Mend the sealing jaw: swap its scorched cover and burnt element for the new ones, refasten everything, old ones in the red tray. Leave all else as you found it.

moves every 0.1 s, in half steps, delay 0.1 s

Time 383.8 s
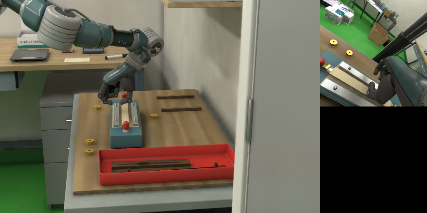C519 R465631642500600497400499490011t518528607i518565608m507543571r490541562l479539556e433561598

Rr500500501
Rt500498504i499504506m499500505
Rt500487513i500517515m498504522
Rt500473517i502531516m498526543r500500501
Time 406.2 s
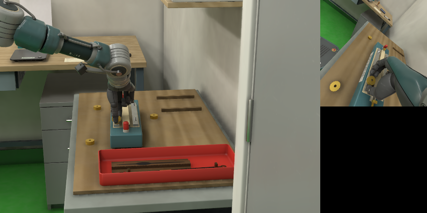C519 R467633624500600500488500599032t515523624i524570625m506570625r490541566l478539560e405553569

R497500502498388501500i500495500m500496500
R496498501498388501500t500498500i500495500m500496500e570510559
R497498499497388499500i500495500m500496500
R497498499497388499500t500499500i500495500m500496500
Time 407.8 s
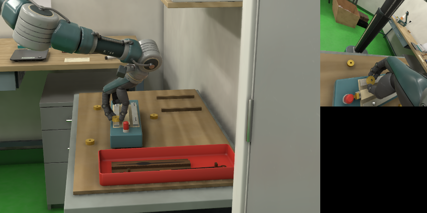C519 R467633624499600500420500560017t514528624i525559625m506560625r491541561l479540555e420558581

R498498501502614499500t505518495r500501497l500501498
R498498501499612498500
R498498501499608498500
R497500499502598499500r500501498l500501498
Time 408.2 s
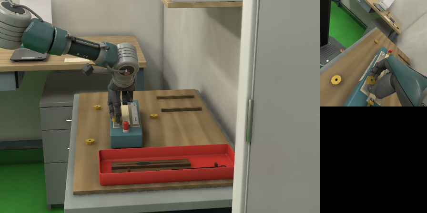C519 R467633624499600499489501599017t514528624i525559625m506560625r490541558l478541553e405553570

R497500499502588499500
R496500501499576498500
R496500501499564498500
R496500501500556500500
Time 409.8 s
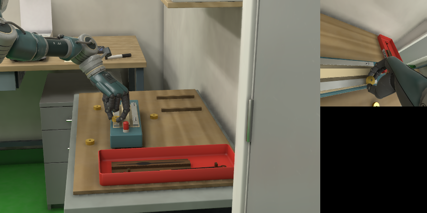C519 R467633623500600500582501443017t515528624i525559625m506559625r490543556l478542551e399565571

R496500505498612501500t501503499i499498499m500499499
R495500503498600501500t500499500i500501500m500501500e546544563
R496498505498558501500i500502500m500501500
R497498502498520501500t500498500i500502500m500501500
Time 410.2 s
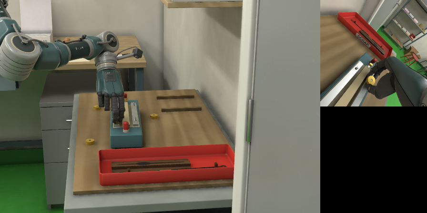C519 R467633623499600500518501402019t515527624i525560625m506561625r490543556l478542551e409578585

Rt500497500i500502500m500501500
Rt500494500i500509499m500508499r500499502l500499501
Rt500497500i499509499r501497503l500500503
Rt501500500i499506500m500506500r500498506l500499504
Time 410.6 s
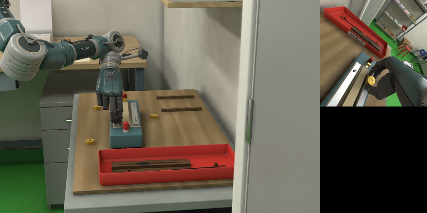C519 R467633623499600500510500400026t515523624i525564625m506564625r490542556l478542551e411578587

R499500503r500499504l501497504
Rt500502500l501498505
R497500502i500499500r500500502
Rt500502500m500499500r500500505l500500503
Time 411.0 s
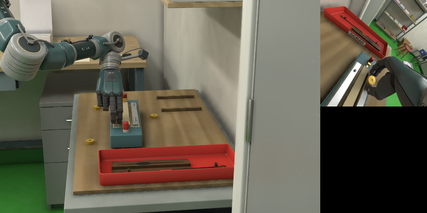C519 R467633623499600500510500400033t515523624i524571625m506570625r490540561l478539556e411578587

Rt501508499i499496499m500496499r500500502l501500500
R498500501t501513497i499494499m500494498r500501498l501500497
R500500500500468500500t500498500i500501500m500501500r500500501l500500501
R501498502500424500500l500500502
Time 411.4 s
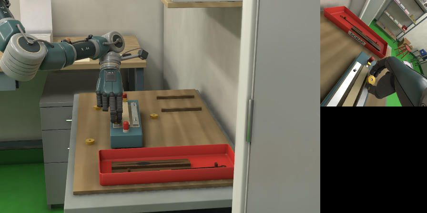C519 R467633623499600500510500400023t516529623i523567625m506567624r490540564l479539558e411578587

R500498500500396500500t499493501r500500502l500500502e463434429
R498498501502388499500t499495502r500500501
R502500506502388499500t499497501i501502501
R499500506500388500500t500501500
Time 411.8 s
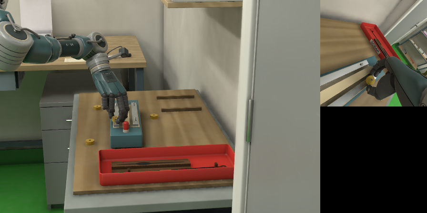C519 R467633623499600500568500427032t515523624i524569625m506570625r490540565l479539559e404567575

R496500505500388500500
R495502503503390501500
R495502503503400501500
R495502503501414502500
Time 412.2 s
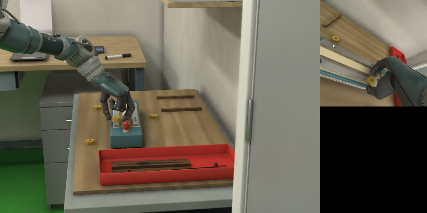C519 R467633624499600499600501498032t515523624i523570625m506570625r490540566l479539559e394552564

R496502505501428502500
R497502502501440502500
R497502502502446499500e512478500
R497502502500448500500
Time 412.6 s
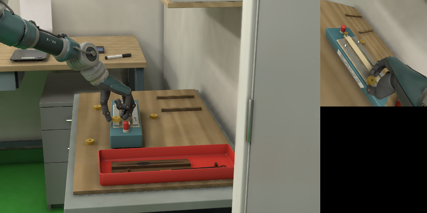C519 R467633624499600499586501550032t515523624i523570625m506570625r490540566l479539559e393546562

R498500501500450500500
R498500504501448502500
R498500504500446500500m500501501
R498500504500436500500
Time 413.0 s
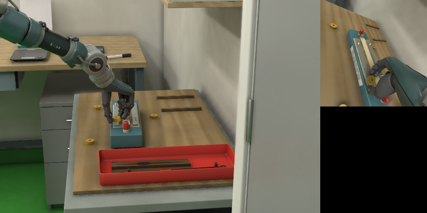C519 R467633623499600499562501578031t515523624i524570626m506569624r490540566l479539559e396544563

R494500506501420502500e528540520
R490500507501406502500i501497499
R484500505499394503500
R482500505499386503500t500505500i503494499m500496500
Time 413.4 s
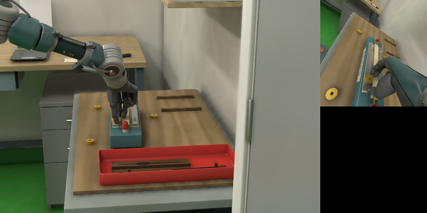C519 R469633624501600500513500599033t515524624i521573626m506569625r490540566l479539559e402550567

R482502502498384504500i503495500m500496500
R493500500498386501500i501496500m500495500e577524562
R500500500498388501500t500504500i500501500m500495500
R502500499498388501500t500504500m500495500
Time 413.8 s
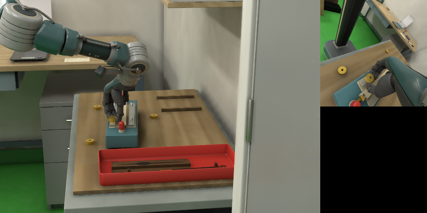C519 R466633624500600500437500578024t515528624i524568625m506565625r490540566l479539559e415557577

R501502497498386501500t499504500m500495500e557502554
R498500497497404502500t499504500i500499500m501500500
R499500496496446501500t499503500m500501500
Rt499503500
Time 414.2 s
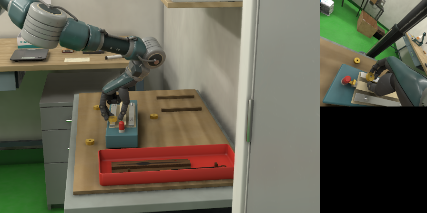C519 R466633625499600502401499512019t516533624i524572626m506561625r490540566l479539559e427558587

Rt499503500
R500500493497500499500t500504500
Rt500504500
Rt500504500
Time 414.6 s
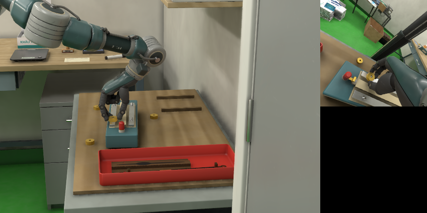C519 R466633624499600501400499504017t515536624i524573626m505563626r490540566l479539559e428558588

Rt500500499i500498500
Rt500499500i500499500m500499500
R498502494i500501500m500501500
Rt500498500
Rt500497500i500502500m500503500
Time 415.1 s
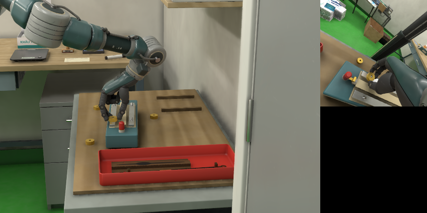C519 R466633624499600501400499504017t514537625i524574626m505564626r490540566l479539559e428558588

Rt500496500i500503500m500503500
Rt501488500i500506499m501508499
Rt501482500m501509499
Rt501482500i499502500m502508500
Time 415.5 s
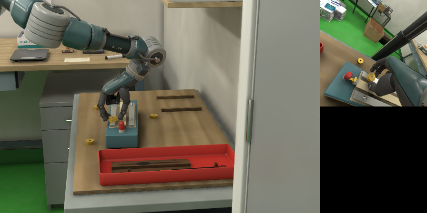C519 R466633624499600501400499504029t514530624i524578626m505570625r490540566l479539559e427558588

Rt501486500i499498500m501504500
Rt501491500i499496500m500499500
R495500503t500499500i500495500
R489498502t500506500i500495500m500497500
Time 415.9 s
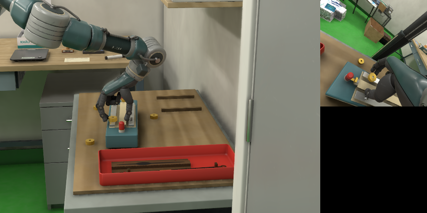C519 R467633623499600500400499504047t516514624i523577625m506574625r490540566l479539559e427558588

R487498502
R487498502t500505500i500498500
Rt499504500
Rt499503500
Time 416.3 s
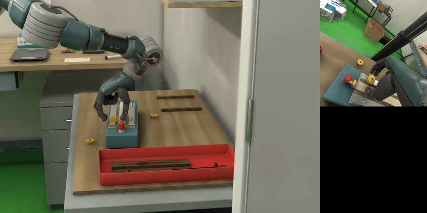C519 R464633623499600500400499504038t515519624i524573626m506572625r490540566l479539559e426557587

Rt499501500i500498500m500499500
Rt500505500i500494500m500495500
hold
Ri500494500m500495500
Rt500505500i500494500m500495500
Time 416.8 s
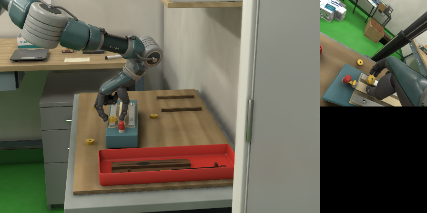C519 R465633623499600500400499504031t515523624i524568626m506568625r490540566l479539559e426557587

Ri500494500m500495500
Rt500505500i500499500m500495500
Rt500505500m500499500
Rt500505500
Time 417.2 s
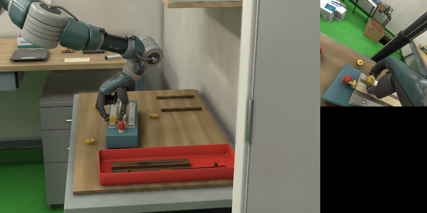C519 R464633623499600500400499504022t515526625i524564626m506563626r490540566l479539559e426557587

Rt500503500m500501500
Rt500506498i499494498m500495498
Rt501513496i499490498m500491497r500500497l500500498
Rt502520493i498488496m499488495l501500497
Rr500500497
R498500501m499490496r500500497l501501497
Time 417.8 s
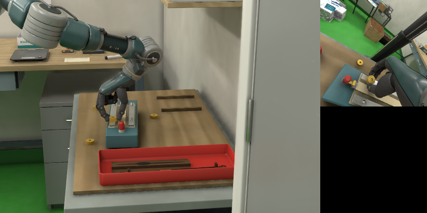C519 R464633623499600500400499504018t515529624i524562625m506562625r490540563l479539557e426557587

Rt501518494i499490497r500500497
Rt501519494i499489497r500500497l500500498
Rt501514496i499492498m500492497r500500497l500500498
R498500501500532500500t501513497l500500498
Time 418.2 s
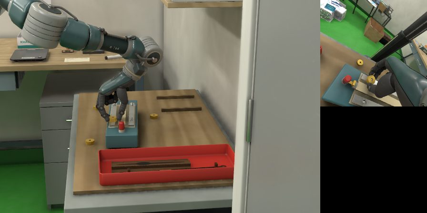C519 R464633623499600500400499504018t515530624i524562625m506562625r490540560l479540554e426557587

R498500501500576500500r500501498l500501498
R498500501499604498500t501515496r500501498
R497500499499612498500t503517495i498491497m500491497l500501499e445492450
R498500501502612499500t504519494i498490497m500490496r499501499l500501499
